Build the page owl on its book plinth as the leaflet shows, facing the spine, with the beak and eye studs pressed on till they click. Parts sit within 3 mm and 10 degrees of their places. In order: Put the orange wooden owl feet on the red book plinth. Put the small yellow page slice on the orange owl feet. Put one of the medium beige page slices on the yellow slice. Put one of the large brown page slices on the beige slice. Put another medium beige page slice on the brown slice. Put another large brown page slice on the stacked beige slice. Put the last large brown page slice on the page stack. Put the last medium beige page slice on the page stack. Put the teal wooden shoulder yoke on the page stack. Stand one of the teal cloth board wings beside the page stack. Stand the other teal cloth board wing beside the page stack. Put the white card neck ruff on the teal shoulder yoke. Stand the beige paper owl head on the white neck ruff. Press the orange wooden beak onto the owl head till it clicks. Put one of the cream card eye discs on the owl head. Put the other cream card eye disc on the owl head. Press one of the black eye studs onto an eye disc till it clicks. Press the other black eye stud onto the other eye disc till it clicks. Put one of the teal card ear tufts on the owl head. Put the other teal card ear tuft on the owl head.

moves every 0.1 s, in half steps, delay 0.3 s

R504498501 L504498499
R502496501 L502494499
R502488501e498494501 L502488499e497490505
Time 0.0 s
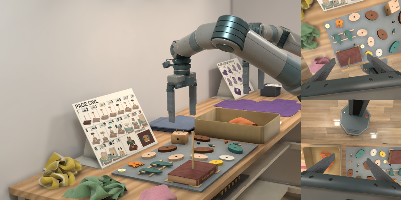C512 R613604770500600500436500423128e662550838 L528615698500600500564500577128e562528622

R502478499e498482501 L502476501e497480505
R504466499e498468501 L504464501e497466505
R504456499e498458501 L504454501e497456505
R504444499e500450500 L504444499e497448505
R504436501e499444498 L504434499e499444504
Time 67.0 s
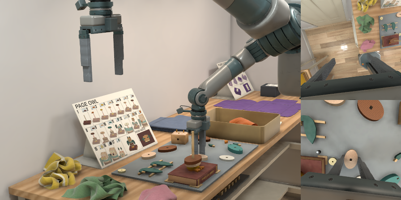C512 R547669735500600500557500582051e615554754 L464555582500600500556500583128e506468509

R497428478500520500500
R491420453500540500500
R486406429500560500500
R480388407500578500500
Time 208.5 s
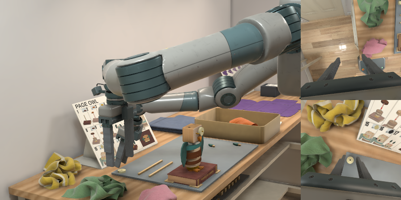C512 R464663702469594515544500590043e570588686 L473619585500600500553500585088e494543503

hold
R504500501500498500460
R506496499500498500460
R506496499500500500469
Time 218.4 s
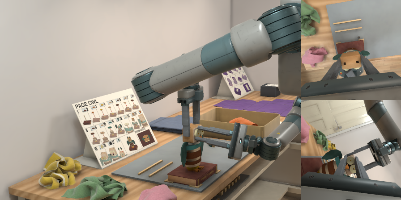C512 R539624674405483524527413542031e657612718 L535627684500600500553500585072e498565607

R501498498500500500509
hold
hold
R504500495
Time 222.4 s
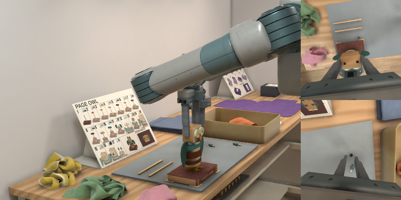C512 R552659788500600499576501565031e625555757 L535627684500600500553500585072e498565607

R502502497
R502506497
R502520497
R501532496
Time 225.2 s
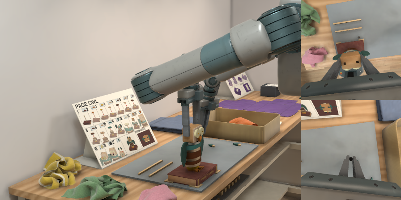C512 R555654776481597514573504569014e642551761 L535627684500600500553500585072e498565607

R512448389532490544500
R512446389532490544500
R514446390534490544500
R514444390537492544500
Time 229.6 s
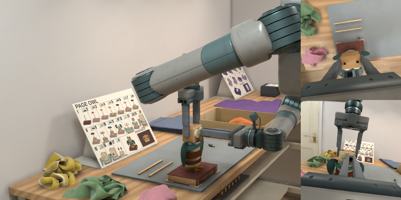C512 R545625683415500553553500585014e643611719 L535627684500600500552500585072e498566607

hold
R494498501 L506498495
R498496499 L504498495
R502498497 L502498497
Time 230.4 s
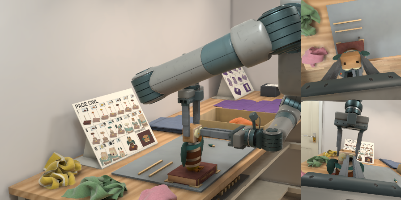C512 R545625683415500553553500585014e643611719 L535627684500600500552500585072e498566607

R504498495
hold
hold
R504498495500500500510 L498498499502500501516
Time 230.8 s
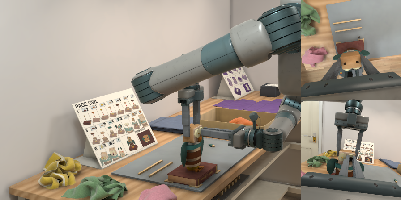C512 R545625683415500553553500585014e644611719 L535627684500600500553500585072e498566607

R504498495500500500508
hold
hold
R504498495 L502492497
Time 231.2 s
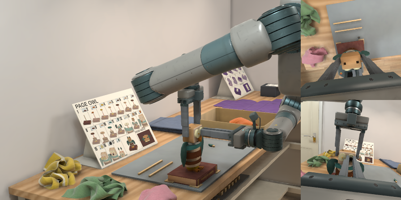C512 R545625682415500553553500585024e644611719 L535627684500600500553500585088e498566607

R510498493 L501480498
R520498490 L500452497
R533498490e513500503 L500418497
R546490505e527490518 L499404492e478436509
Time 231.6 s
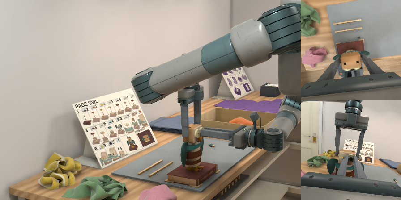C512 R546625682415500553553500585022e644611719 L535627684500600501553500585088e498565607

R557476534e546470542 L492416481e470426497
R569464565e566450565 L476444456e460436467
R577464584e579432578 L454472425e452462428
R565474580498500496500e573432573 L436490393
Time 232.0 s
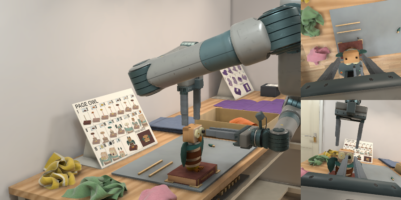C512 R552624682415500553553500585022e647611719 L534614683500600501553499585088e496559609

R538486562494500488500e549442558 L422496375
R500500543487500475500 L420498368
R466510532479502459500e494472528 L420498371
R443516525471500445500e479486514 L425500377
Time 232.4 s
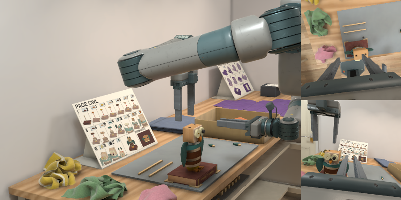C512 R564619696415502553553500585022e659601731 L526609671500600501553499585088e488551598

R437518520468498440500e456486514 L431498389
R439518514467498442509e433484519 L436498396
R443516512468498443500e418482518 L440498401
R444516510467496442500e407476520 L440500401
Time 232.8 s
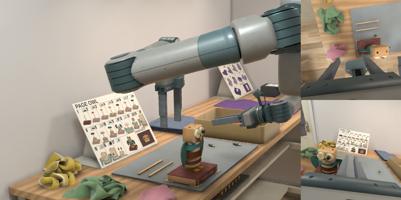C512 R558621702419530551553497585022e660596737 L512609649500600501553499585088e481550573

R444514510468496440500 L440500401
R444512510466496439500 L438498397
R444512510465496438500 L436498393
R443514512461496432500 L431498387
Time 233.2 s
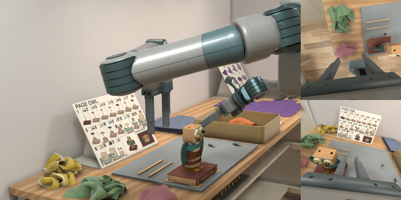C512 R547624705435564541551496586031e648593740 L501609632500600501553499585088e480548552

R440516512456494429500 L425498380
R443528509457494432500 L422498372
R450554507461494440500 L420500371e544466380
R465588503471496455500 L429512383e542474402
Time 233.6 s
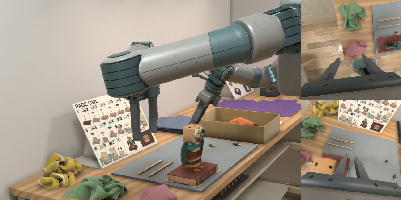C512 R536627707465590524547495588031e628585743 L490609613500600501553499585088e482545531

R480618503482498474500 L441532402e536484427
R496630502 L463548434
R503626502 L480548464
R506600502 L495536486
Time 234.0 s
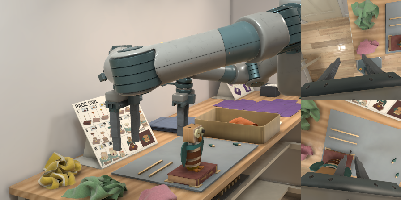C512 R527637709498600502543499590031e609579739 L476610592500600501553499585088e490539509

R506566502
R504534501 L503506500
hold
hold
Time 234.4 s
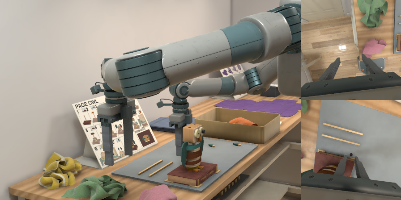C512 R527657709501600500543500590031e608586734 L472618585500600501553499585088e494540503

hold
hold
L503498502
hold
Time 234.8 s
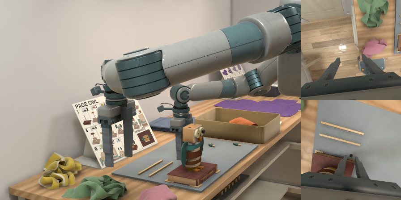C512 R527660709500600500543500590031e609588733 L472619585500600501553500585088e494540503

R503498502 L504498505
L505498506
hold
hold
hold
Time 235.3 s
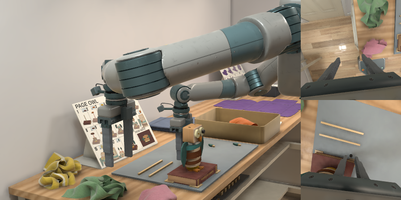C512 R527660709500600500543500590031e609588733 L472619585500600501553500585088e493540503

R502500501
R502506501
R502520501
R503532500
R504542501
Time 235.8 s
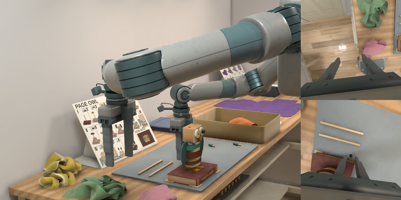C512 R527660709500600500543500590031e609588733 L472619586500600501553500585088e493541504

R503542500
R504532501
R503520500500500500500
hold
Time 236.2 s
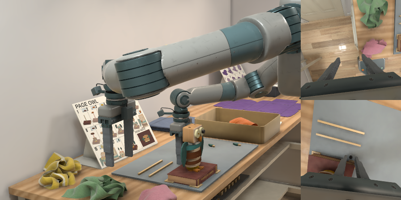C512 R527666709500600500543500590031e609589732 L472619586500600501553500585088e493541504

R502502501500500500469
hold
hold
hold
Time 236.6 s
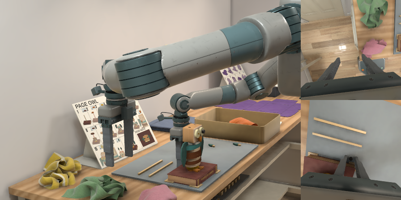C512 R527670709500600500543500590029e609591730 L472619586500600501553500585088e493541504

R503496500 L504494501
R503486500 L508484509
R503468500 L515474519
R504428501e499482514 L534476548
R507390500502502504500 L551484574
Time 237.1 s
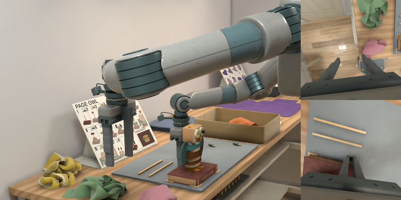C512 R527670709500600500543500590014e609591730 L472618586500600501553500585088e493541504

R516362495509502517500 L568492602
R527354488520502530500 L575496613
R542362482529504545500 L577496614
R551372476533504555500 L574496607e467526616
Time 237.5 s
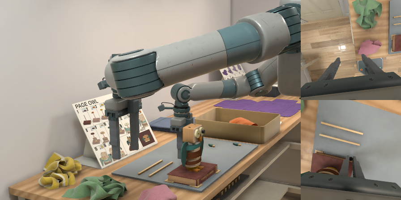C512 R527657709498600501544500590014e610588733 L478615595500600501553500585088e491541509

R556394472537504561500e579500528 L571498605
R557422471537504566500e573494526 L572498603500500500500
R560450468537504566500e560490523 L569500603500500500503
R557468468534504564500e553502513 L566498598
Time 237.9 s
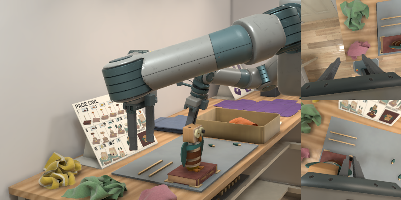C512 R534633706472594518546497589014e620584741 L490615614500600500553500585088e484547527

R556476470531502561500e554526491 L562498593
R554480468531502559500 L560498589
R552480464531502559500 L560498586
R551480463533502558500 L558498585
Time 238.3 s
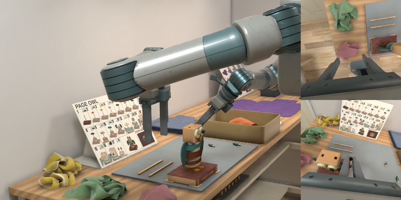C512 R544625702440571538550496587014e632583745 L502615632500600500553500585091e481551547

R544480453532502560500 L560498589
R526480427534502561500e540588415 L568498602
R501486400531500559500e522604386 L577498614
R465510390524500544500 L582500623
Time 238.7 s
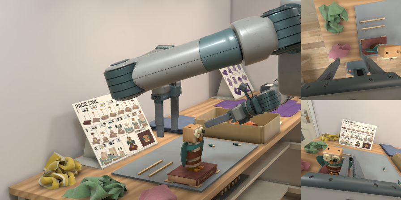C512 R552622696422539549552498585014e642593739 L512615647500600500553500585091e481554566

R441528402517500528500 L582500620
R441528432 L577498614e551498627
R458518460 L566498598
R481506483 L548496569
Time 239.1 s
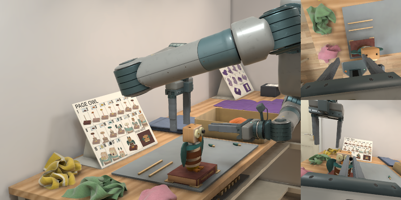C512 R551621680415504553553500585014e647609722 L525615667500600500553500585091e486556589

L530498540
L513498515
hold
hold
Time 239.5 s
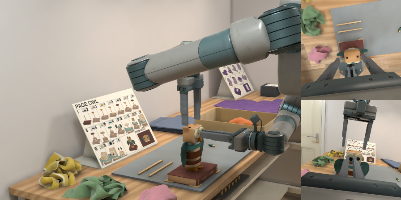C512 R544625674415500553553500585014e640615712 L535615683500600500553500585091e494556608

L500498497
hold
hold
hold
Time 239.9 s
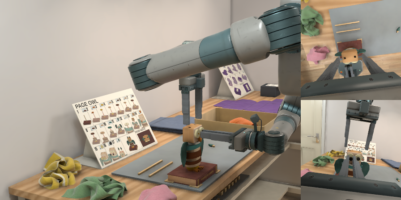C512 R544625673415501553553500585014e640615712 L536615684500600500553500585091e496556611

R500500497 L501498496
R499500494 L499498494
L499498494
R501498496
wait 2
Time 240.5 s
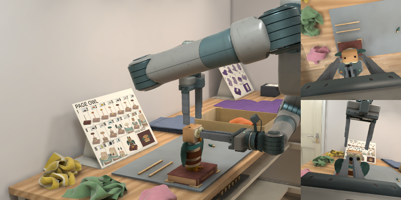C512 R544625673415500553553500585014e640615712 L536615684500600500553500585091e495556610

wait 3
L498502496
L496508495
L496524495498500499500
L498540496
